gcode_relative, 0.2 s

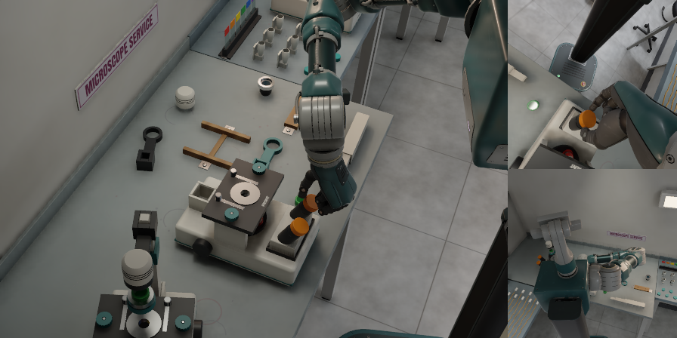R 306 -33 147, 42 -13 -90, -85 27 -44, 21, tips 15 23 124, 16 71 125, 7 45 63, -10 43 56, -22 42 51. Base. Camera 385 862 1186, 3 -68 -73, -99 -9 5

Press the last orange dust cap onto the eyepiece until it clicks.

G91 G1 X-0.2 Y0.2 Z0.9 A0.0 B0.0 C0.0 S22.1
M100 (thumb) -0.1 -1.5 0.0
M100 (middle) 0.0 -0.2 5.3
M100 (ring) 0.1 -2.8 3.7
M100 (little) 0.1 -1.5 2.4
